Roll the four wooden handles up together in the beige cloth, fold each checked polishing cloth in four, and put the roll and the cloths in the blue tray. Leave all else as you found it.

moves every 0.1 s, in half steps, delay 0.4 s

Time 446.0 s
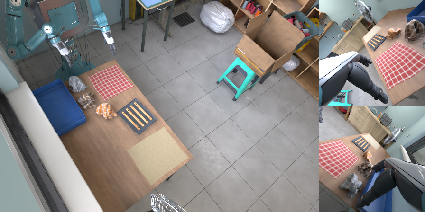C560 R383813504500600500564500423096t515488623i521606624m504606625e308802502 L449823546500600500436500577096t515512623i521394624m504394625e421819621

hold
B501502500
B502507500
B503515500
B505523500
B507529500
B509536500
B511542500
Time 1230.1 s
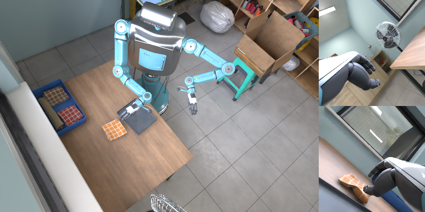C560 R486859419446571455445430454030t515524624i521569625m504569625e475832504 L604847437512577437486564575028t515475625i521432625m504432625e658793500

hold
hold
hold
R496498495505502496500t500497500i500503500m500503500
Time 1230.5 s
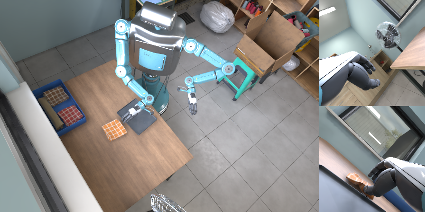C560 R488862419445570454447428455030t515524624i521569625m504569625e477831503 L604847437512577437486564575028t515475625i521432625m504432625e658793501

R492496490509502490500e487490488
R489494487510500488500e479484482
R487496488512500485500e476482481
R487496488513502483500e476478481
R487496488515502482500e477476478
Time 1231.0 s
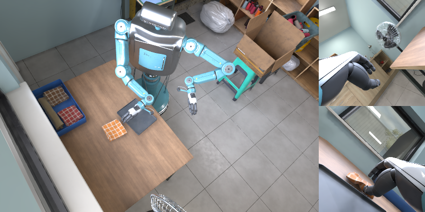C560 R488862418447572456445431454032t515523624i521571625m504571625e476830502 L604847437512577437486564575028t515475625i521432625m504432625e658793500

R484496485517502481500e476474479
R484496485518502479500e477472478
R484498485520502478500e478472480
R483500483519502476500e482478485
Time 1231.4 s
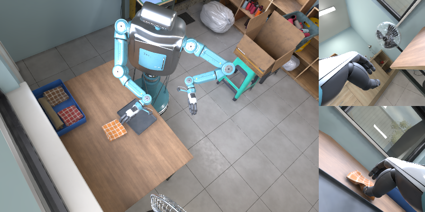C560 R486861416455581463437442449035t515522624i521572625m504572625e471825498 L604847437512577437486564575028t515475625i521432625m504432625e658793501

R483502483517502477500e488484490
R484504485517502477500
R488508490516500479500
R490510491515500482500
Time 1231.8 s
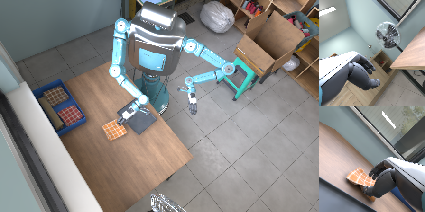C560 R482861412470593477427463442035t515522624i521572625m504572625e467820494 L604847437512577437486564575028t515475625i521432625m504432625e658793500

R494512494512500485500
R497516497509500488500
R497522499507500491500
R497522499506500494500
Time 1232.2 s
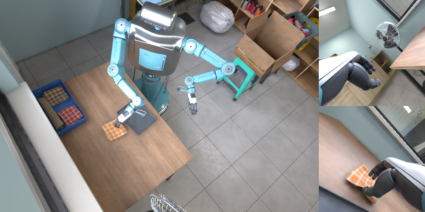C560 R480863410484598488423479440035t515522624i521572625m504572625e466817492 L604847437512577437486564575028t515475625i521432625m504432625e658793501

R497514499503500497500
hold
hold
hold
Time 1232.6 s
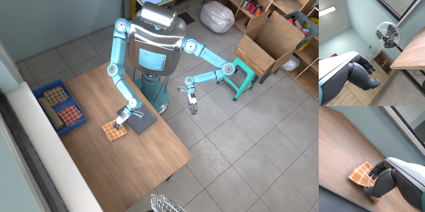C560 R480867410492600494422490439035t515522624i521572625m504572625e466817492 L604847437512577437486564575028t515475625i521432625m504432625e658793501

R500502500
R500504500
R501506502
R501508502
R500510500
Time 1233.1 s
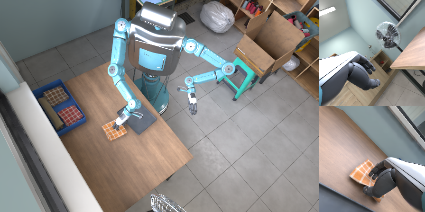C560 R479868410493600495422491439035t515522624i521572625m504572625e467817492 L604847437512577437486564575028t515475625i521432625m504432625e658793501

R502510499e499496498
R502508499497500499500e495494498
R498506501e494496496
R498506501e497496499
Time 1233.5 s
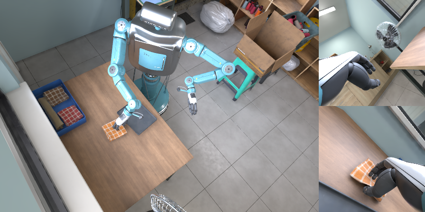C560 R479870410493600495421491439035t515522624i521572625m504572625e467818492 L604847437512577437486564575028t515475625i521432625m504432625e658793501

Re499498498
R500500500
hold
hold
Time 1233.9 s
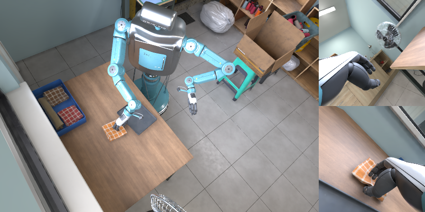C560 R480871410493600494421491439035t515522624i521572625m504572625e466816492 L604847437512577437486564575028t515475625i521432625m504432625e658793501

hold
hold
hold
R497500499t500504500i500495500m500495500
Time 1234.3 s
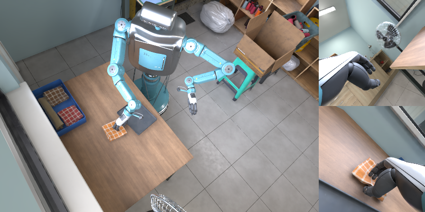C560 R480871410493600494421491439035t515522624i521572625m504572625e466816492 L604847437512577437486564575028t515475625i521432625m504432625e658793501

R495500498t500505500
R494500496502500499500i500495500m500495500
R494500496t500504500i500495500m500494500
R496500495t500504500i500495500m500495500
R494502496i500495500m500494500
Rt500504500i500494500m500494500
R497500497t500504500i500494500m500494500
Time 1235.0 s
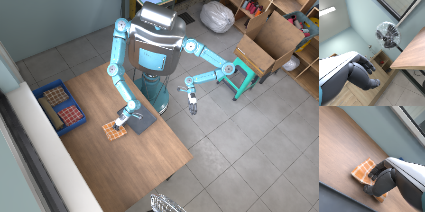C560 R479871409494600495421492439026t515526624i521567625m504567625e466816491 L604847437512577437486564575028t515475625i521432625m504432625e658793501

R497500497502500499500t500504500i500494500m500494500
R497502497t500504500i500494500m500494500
R495502498t500505500i500493500m500494500
R495502498t500506500i500493499m500493499
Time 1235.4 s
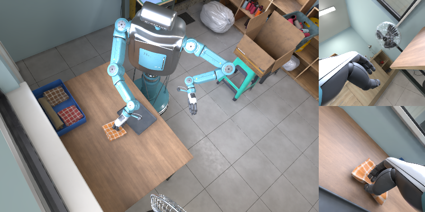C560 R478871409494600495421492439015t515530624i521560626m504560626e466815491 L604847437512577437486564575028t515475625i521432625m504432625e658793501

Rt500507499i500491498m500493499
Rt500504499i500496499m500498499
Rt500512496i499492497m501497498
Rt501520494i498487495m501494497
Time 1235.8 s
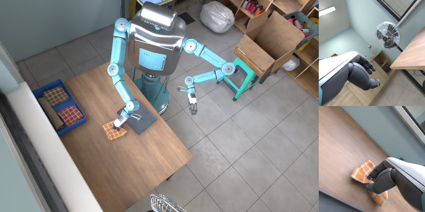C560 R477871408494600496421493439006t516533625i521554627m504553626e466815491 L604847437512577437486564575028t515475625i521432625m504432625e658793501

Rt502525491i498484493m501492496
R499502498
hold
hold
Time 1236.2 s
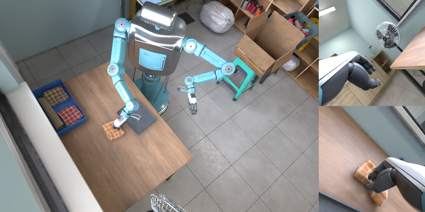C560 R477871408494600496421493439001t515534625i521550626m504550625e466815491 L604847437512577437486564575028t515475625i521432625m504432625e658793501

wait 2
R498494501497502503500
R498486501494502506500
R498478501491500512500
R498474501490500514500
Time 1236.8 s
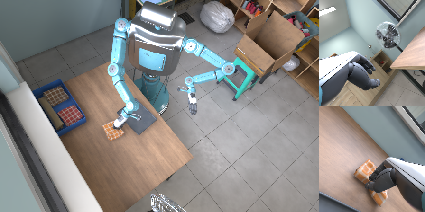C560 R477871408494600496421493439000t514535625i518550625m505550625e467814490 L604847437512577437486564575028t515475625i521432625m504432625e658793501

R498470501488500515500
R496468499486498515500e485496499
R494466500486498515500
R494468500487498517500
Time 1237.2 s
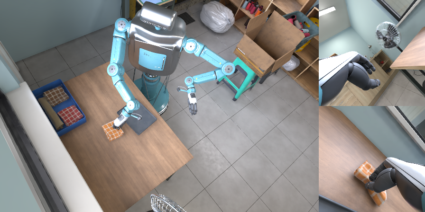C560 R476867408488599491422485440000t514535625i518550625m505550625e465815491 L604847437512577437486564575028t515475625i521432625m504432625e658793501

R493470498489500517500
R493472498490500514500
R494476500491498512500
R494482500493498509500
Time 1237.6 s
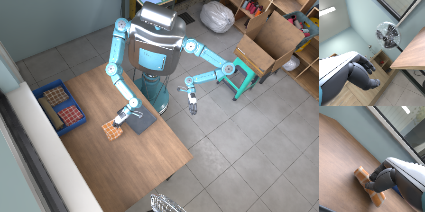C560 R475860407477595481425470441000t514535625i518550625m505550625e462814491 L604847437512577437486564575028t515475625i521432625m504432625e658793501

R496490499496500506500
hold
R500500500
hold
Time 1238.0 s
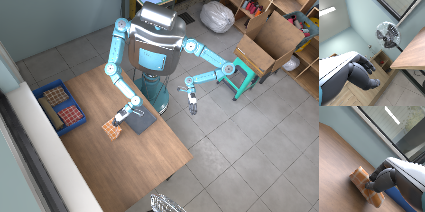C560 R473854407467591474429458443000t514535625i518550625m505550626e460814491 L604847437512577437486564575028t515475625i521432625m504432625e658793501

hold
R496486499495500504500
R489472500492500507500
R485466501493500509500
R486466503493500509500
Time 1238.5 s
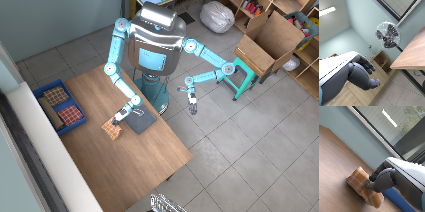C560 R472854407466590473430457444000t514535625i518550625m505550626e460814491 L604847437512577437486564575028t515475625i521432625m504432625e658793501

R484466502493500509500
R482466502493498509500
R478464504493498509500e472486499
R476464504493500509500
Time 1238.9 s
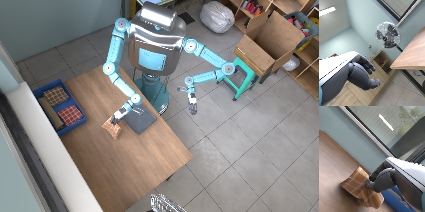C560 R470847407461586468432449446000t514535625i518550625m505550626e457813491 L604847437512577437486564575028t515475625i521432625m504432625e658793501

R470462506494500508500
R467460508494498508500
R463462509493498509500
R458464508493500509500
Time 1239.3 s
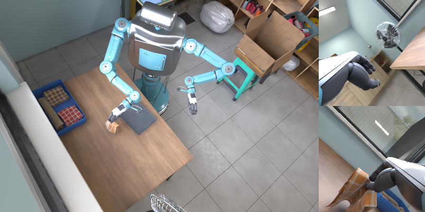C560 R465839407456582463436442449000t514535625i518550625m505550626e452811491 L604847437512577437486564575028t515475625i521432625m504432625e658793501

R455464510494500506500
R453466511496500506500e454482514
R447466513498500505500e451480518
R441468515497500503500e451482522
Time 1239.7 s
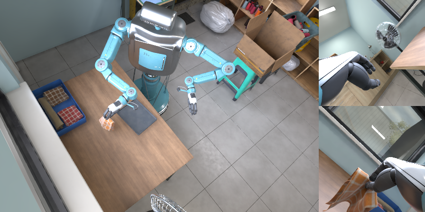C560 R457831409451577459441436451000t514535625i518550625m505550626e444808494 L604847437512577437486564575028t515475625i521432625m504432625e658793501

R437470514497500503500
R435474515
R434480513499500503500
R434488511497500503500
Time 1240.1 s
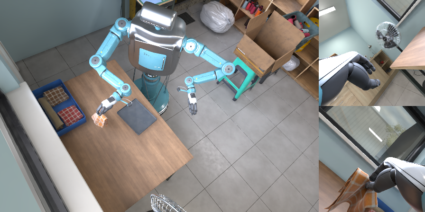C560 R445823412449574456443433453000t514535625i518550625m505550626e433805497 L604847437512577437486564575028t515475625i521432625m504432625e658793501

R431494510e459488534
R431496510e461486533
R432498507e465488532
R432500505498500501500e469490532
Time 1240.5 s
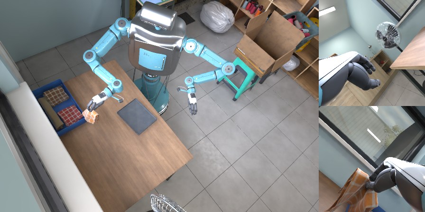C560 R431819414447572455445431454000t514535625i518550625m505550626e423803504 L604847437512577437486564575028t515475625i521432625m504432625e658793501

R433498503
R436498504499500503500
R439500503
R441500502
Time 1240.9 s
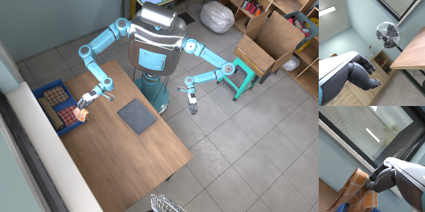C560 R416818416447571455445430454000t514535625i518550625m505550626e416800511 L604847437512577437486564575028t515475625i521432625m504432625e658793501

R445502501498500501500
R449504499
R453508498497498503500e488492515
R454510497
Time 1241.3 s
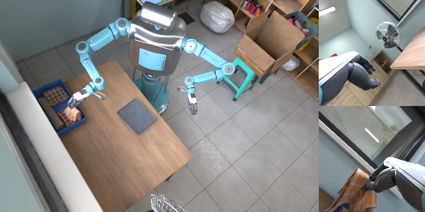C560 R403818417446571454446429455000t514535625i518550625m505550626e411798517 L604847437512577437486564575028t515475625i521432625m504432625e658793501

R457510498
R459512498499500503500
R461512497497500503500
R463514498
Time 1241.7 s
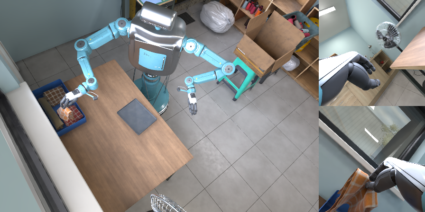C560 R392819416445569453447428455000t514535625i518550625m505550626e409797520 L604847437512577437486564575028t515475625i521432625m504432625e658793501

R465512498499498503500
R467512497499498503500
R480508499
hold
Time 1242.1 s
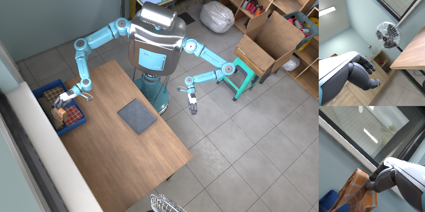C560 R384822416444568452448426456000t514535625i518550625m505550626e409798521 L604847437512577437486564575028t515475625i521432625m504432625e658793501

hold
R500500500
hold
hold
